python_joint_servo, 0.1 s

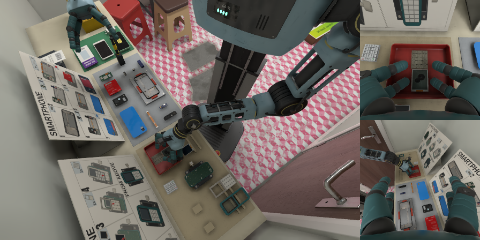R joints -42 35 64 120 115 -92 29, 303 -394 336, 49 70 -52, 80 -59 -5, 112, tips 19 -66 131, 19 66 131, -19 66 131, -19 -66 131. L joints 7 0 -51 82 -16 -52 125, 442 -73 23, 57 -25 -78, -40 -92 0, 39, tips 19 27 112, 19 -27 112, -19 -28 112, -19 28 112. Torso joints 828. Base. Camera 555 103 736, -35 -25 -90, -54 84 -3
right.servo_j([-0.728, 0.610, 1.114, 2.088, 2.004, -1.605, 0.502])
right.gripper.move(0.112)
right.move_thumb(0.019, -0.066, 0.131)
right.move_index(0.019, 0.066, 0.131)
right.move_middle(-0.019, 0.066, 0.131)
right.move_ring(-0.019, -0.066, 0.131)
left.servo_j([0.121, 0.002, -0.892, 1.423, -0.272, -0.911, 2.176])
left.gripper.move(0.039)
left.move_thumb(0.019, 0.027, 0.112)
left.move_index(0.019, -0.027, 0.112)
left.move_middle(-0.019, -0.028, 0.112)
left.move_ring(-0.019, 0.028, 0.112)
torso.move(0.828)
base.move(0.000, 0.000, 0.000)

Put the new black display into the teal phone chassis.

left.servo_j([0.120, 0.005, -0.890, 1.448, -0.266, -0.930, 2.167])
left.gripper.move(0.033)
left.move_thumb(0.019, 0.024, 0.110)
left.move_index(0.019, -0.024, 0.110)
left.move_middle(-0.019, -0.025, 0.109)
left.move_ring(-0.019, 0.025, 0.109)
base.move(0.000, 0.000, -0.001)
